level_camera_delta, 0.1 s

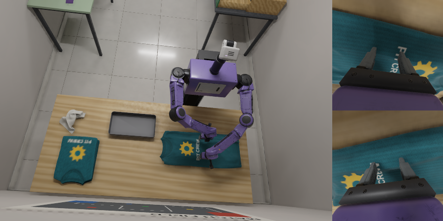R 478 1634 411, 0 100 0, 100 0 -4, 62. L 471 1635 253, 0 100 0, -100 0 4, 62. Base. Camera 2479, 9 92 37, 100 -10 0

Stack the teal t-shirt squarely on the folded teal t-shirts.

R500524501500500500500 L500524501500500500500 B500500500
